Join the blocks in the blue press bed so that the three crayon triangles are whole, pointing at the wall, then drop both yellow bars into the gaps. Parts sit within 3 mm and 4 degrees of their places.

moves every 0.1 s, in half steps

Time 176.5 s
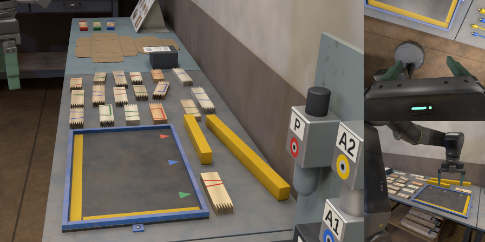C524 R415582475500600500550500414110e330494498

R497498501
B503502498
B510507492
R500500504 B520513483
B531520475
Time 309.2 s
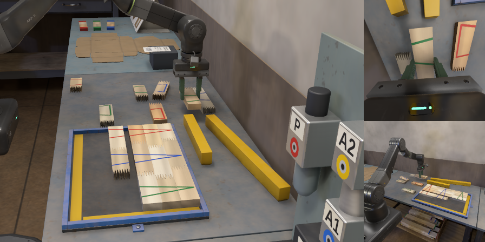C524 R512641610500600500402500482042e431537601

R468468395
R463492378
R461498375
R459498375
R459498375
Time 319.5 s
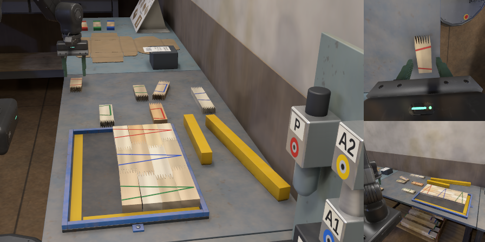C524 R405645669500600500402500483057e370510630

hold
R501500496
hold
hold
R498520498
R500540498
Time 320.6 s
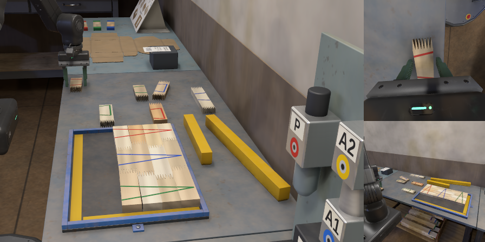C524 R405655669500600500402500483047e373515637

hold
R500500498500500500490
R500500498500500500490
R500500498500500500490
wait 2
R498478498
R499452496
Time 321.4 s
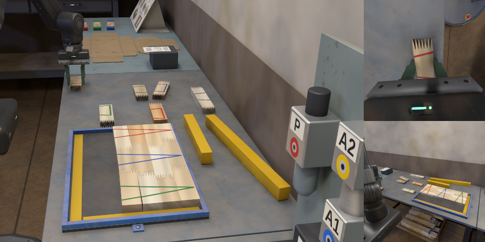C524 R405652669500600500402500483042e373514636

R502424486
R509412471
R524434435
R536468399
R542490379
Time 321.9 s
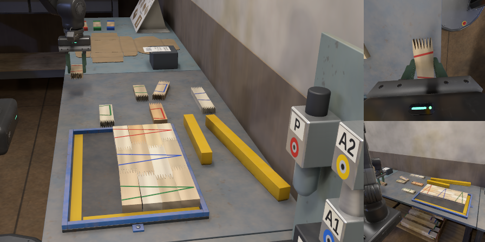C524 R411637653500600500402500483042e371503618

R543498376
R544500376
R544500378
R545500376
R545500376
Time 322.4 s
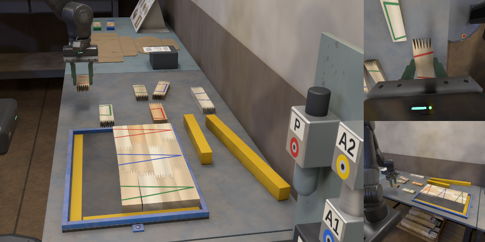C524 R423637620500600500402500483042e377499603

R543500376
R543500376
R545500376
R545500376
R545500376498498500500
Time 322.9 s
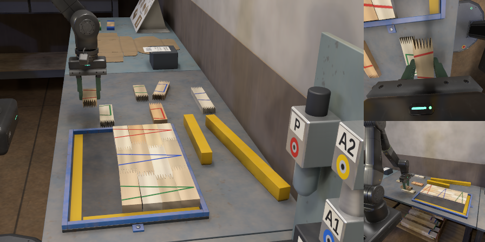C524 R434637587500600501402500483042e385499589

R544500378
R544500378
R544502378
R541510385
R536520401
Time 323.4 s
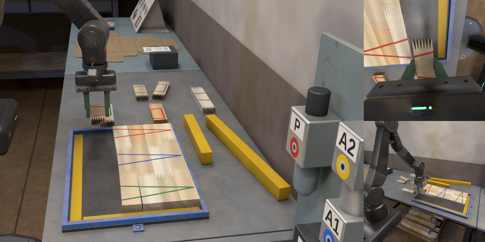C524 R446638556500600501402500482042e395502574

R524532435
R512538470
R503526492
hold
hold
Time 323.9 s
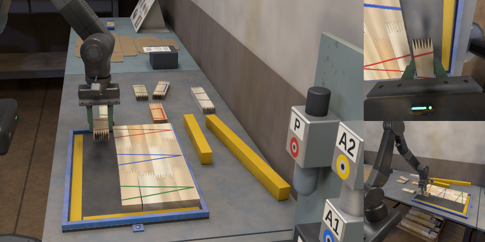C524 R448645549500600500402500482042e404507569

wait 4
R498498502
hold
hold
hold
R498514502
R498530502
R498538502
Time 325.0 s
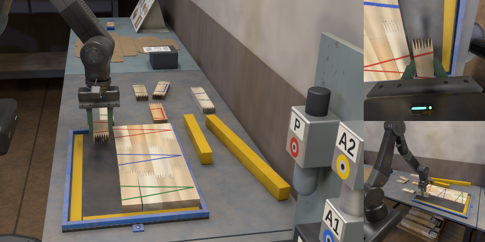C524 R448648550500600500402500482042e406509569

R499536504
R496524511
R495510515500500500510
R494500511500500500506
hold
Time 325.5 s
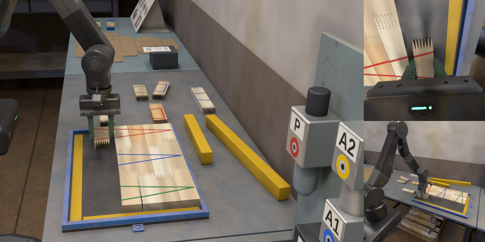C524 R448653551500600500402500482042e410512570

hold
hold
R497500504
hold
hold
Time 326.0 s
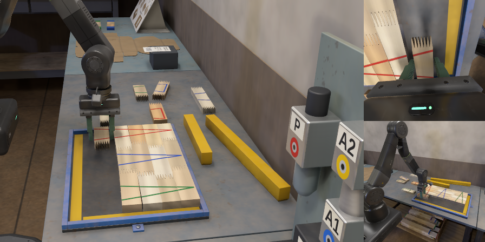C524 R447653552500600500402500482048e411512571

hold
R498478500
R500456502500500500509
R505432507
R515420519
R541438546
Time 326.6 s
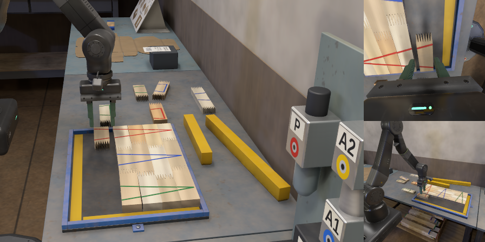C524 R449640554500600500402500482054e400505572

R564468572
R578490589
R579496591
R580498589
R578500589
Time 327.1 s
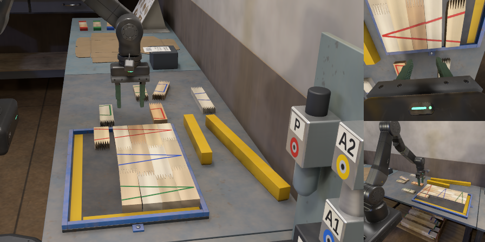C524 R469636576499600499402499482057e407510583

R578500589
R578498589
R578498589
R578500589
R580500587
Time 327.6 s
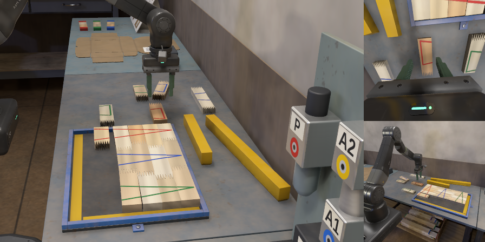C524 R490636600499600499402499482057e418520595

R580498587
R578498587
R578498589
R578500587
R576502585
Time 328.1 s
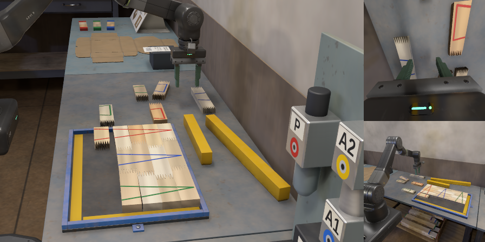C524 R512636624499600499402499482057e430539608

R568516575
R554530560
R532538536
R512536514
R502520500
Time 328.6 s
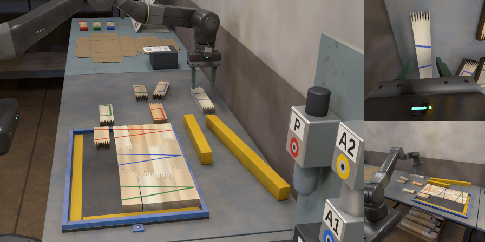C524 R524644638499600499402499482057e438559616

hold
hold
hold
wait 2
R497498495
hold
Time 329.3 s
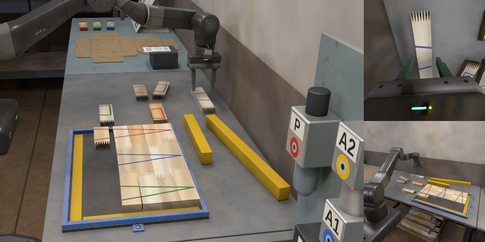C524 R524645638500600500402500482057e438559616

hold
hold
R498520500
R498540500
R498546500
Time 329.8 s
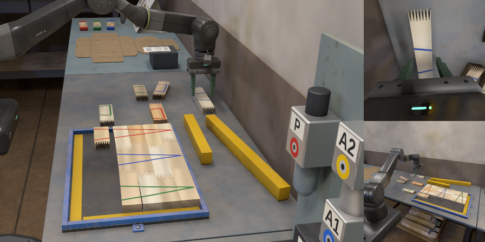C524 R524651638499600500402499482057e439561616

R500536498500500498460
R498522498500500498460
R498508498500500500460
hold
R498498500500500500490
R498498500500500500490
R498498500500500500490
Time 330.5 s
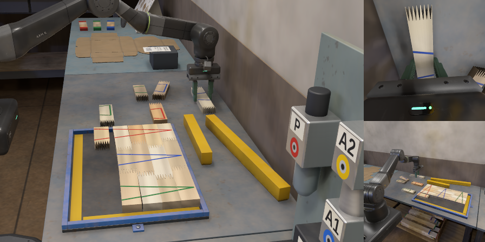C524 R524655638500600500402500482042e440564617

R498498498
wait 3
R498478498
R496452497
R494422491502494498500
R486410477500486500500
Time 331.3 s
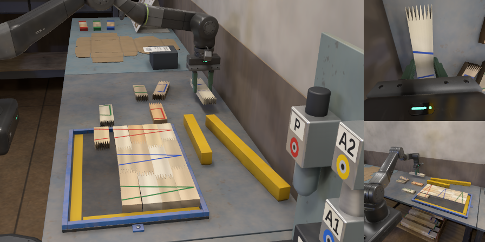C524 R524646637500600500402500480042e438558616

R469430444500462500500
R451468410500438500500
R440488390500426500500
R439494388500424502500
R438498389500422502500
